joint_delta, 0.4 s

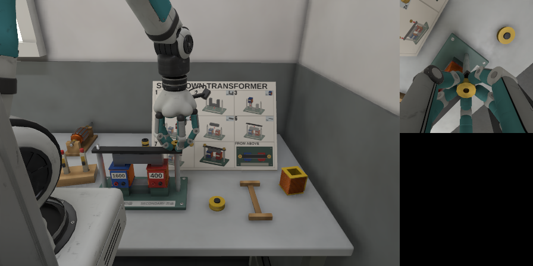R joints 26 8 127 0 45 170, 423 -174 167, 0 0 -100, -96 28 0, 23, tips 0 -19 146, 18 -6 146, 11 16 146, -12 15 146, -18 -7 146. Torso joints 665. Base. Camera -178 -231 486, 90 -1 -43, 0 -100 1

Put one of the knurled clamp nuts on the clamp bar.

R499498498499504488502t500499500i501500500m500501500r500501500l499500500 B500500500
